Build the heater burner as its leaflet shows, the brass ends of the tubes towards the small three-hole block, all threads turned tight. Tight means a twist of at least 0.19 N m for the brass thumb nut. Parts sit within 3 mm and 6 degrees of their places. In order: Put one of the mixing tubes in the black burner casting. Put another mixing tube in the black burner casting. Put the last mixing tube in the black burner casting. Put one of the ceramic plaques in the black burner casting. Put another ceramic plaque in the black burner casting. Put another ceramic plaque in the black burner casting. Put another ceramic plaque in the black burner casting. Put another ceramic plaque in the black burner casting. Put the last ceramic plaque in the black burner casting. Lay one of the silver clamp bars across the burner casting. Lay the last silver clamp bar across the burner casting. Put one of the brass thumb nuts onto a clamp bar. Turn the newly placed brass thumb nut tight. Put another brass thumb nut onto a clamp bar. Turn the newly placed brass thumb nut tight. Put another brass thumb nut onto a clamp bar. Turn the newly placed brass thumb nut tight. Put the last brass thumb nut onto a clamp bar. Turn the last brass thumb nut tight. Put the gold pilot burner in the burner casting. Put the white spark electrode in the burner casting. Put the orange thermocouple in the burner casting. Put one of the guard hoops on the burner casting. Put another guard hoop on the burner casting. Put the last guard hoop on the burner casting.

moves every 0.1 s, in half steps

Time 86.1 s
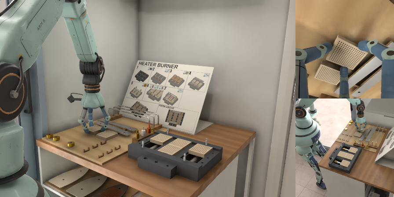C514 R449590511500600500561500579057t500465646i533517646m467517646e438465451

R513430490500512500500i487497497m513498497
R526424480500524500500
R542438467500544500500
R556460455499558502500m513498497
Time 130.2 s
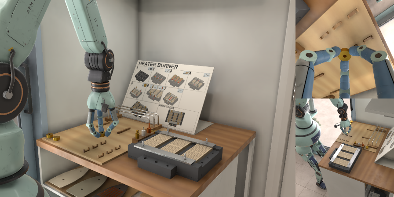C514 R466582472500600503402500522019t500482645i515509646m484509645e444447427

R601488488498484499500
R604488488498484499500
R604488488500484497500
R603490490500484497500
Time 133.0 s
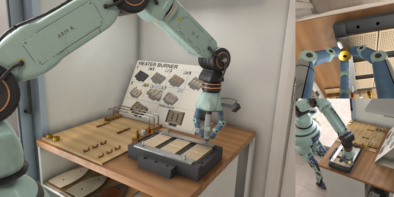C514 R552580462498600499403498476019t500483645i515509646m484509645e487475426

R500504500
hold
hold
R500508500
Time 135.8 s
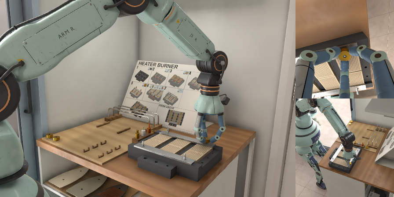C514 R552582462500600498503498400019t500483645i515509646m484509645e486475426

R503500500500618500500t500505498i495497498m507496497
R501500498500618500500t500502499i498499499m502498499
R501500498500602500500t500499500i501501500m499500500
R501500498500518500500t500497500i502502500m498501500
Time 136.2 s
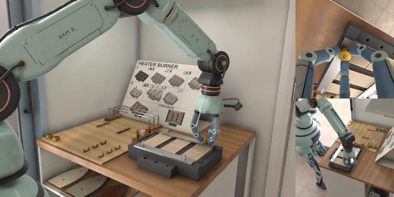C514 R552582462499600498435498424022t500481646i516509646m483510646e487476426

R500500500502432501500m498501500
R500498500502390501500
R500498500502380501500i502501500m500500499
R499498502502380501500t500499500m500501500
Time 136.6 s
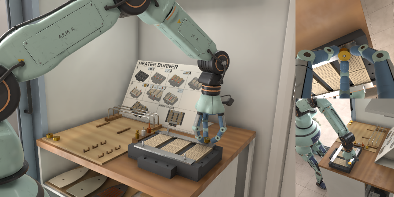C514 R552582462499600498510499400026t500479646i518511646m482510645e487476426

R499498502502382501500
R500498500502382501500t500499501i501500500m499501501
R501500498502380501500t500498501
R500500500502382501500i501500501m499500501
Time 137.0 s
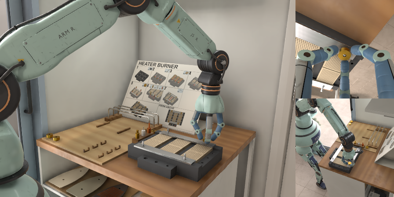C514 R552581462499600498584500446028t500478646i519511646m481511646e487475426

R500500500502384501500
R500500500502382501500m499500500
R500500500502382501500
R500500500502382501500
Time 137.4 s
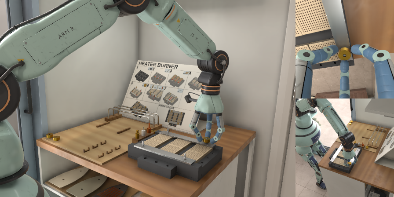C514 R552581462499600499595501531030t500477646i520511647m480511646e487475426

R500500500502380501500
R500500500500380500500
R500500500500384500500
R500502500502380501500
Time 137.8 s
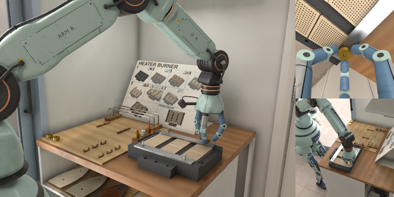C514 R552581462500600499535501594030t500477646i520511647m480511646e486475426

R500502500502380501500
R500500500500382500500
R500498500501380498500
R500500500501382498500
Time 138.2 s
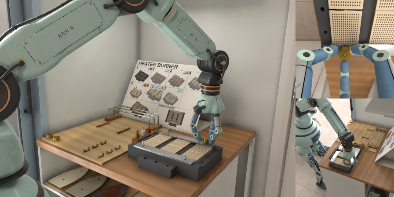C514 R552581462500600500450500586030t500477646i520511647m480511646e486475426

R498500499500382500500
R499500502500380500500
R500500500500380500500t500505500i495497499m504498500
R500500500500380500500
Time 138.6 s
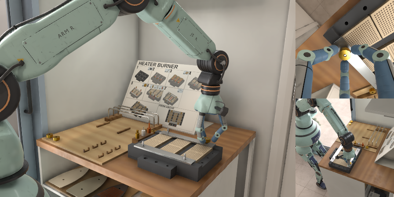C514 R552581462500600500401500514026t500479647i518510647m481511646e486475426

R500500500500390500500t500505500i495497500
R500500500501432498500t500504500i499500500m504498500
R500500500501476498500t500502499i497498499m503499499
R500500500500496500500t500505498i493495496m506497497
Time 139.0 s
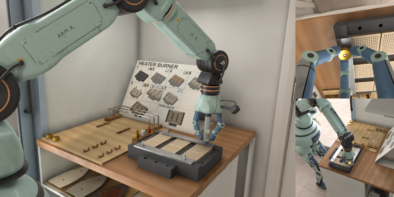C514 R552581462500600500404500472021t500482647i516510647m484509647e486474426

Rt500505497i492494495m507496496
Ri493494496
R500500500500508500500m506497497
R500500500500550500500i494494497
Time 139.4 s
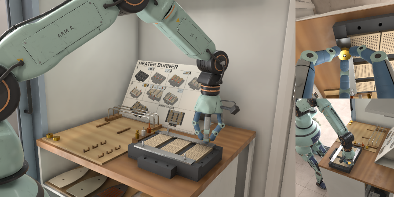C514 R552582462500600500402500480020t500482646i515509646m484509646e486475426

R502500501500594500500
R502500501500614500500t500506498m506496497
R500500500500618500500t500506497i491495495m506494496
R500500500500620500500t500507497i489495495m507493496
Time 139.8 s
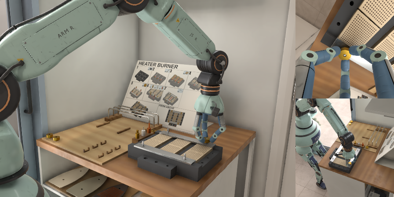C514 R552582462500600500420500560019t500482646i516508646m485509646e486475426

R500500500500618500500
R500500500500620500500t500508497
R500500500500618500500i490494495m508494496
R500500500502618501500
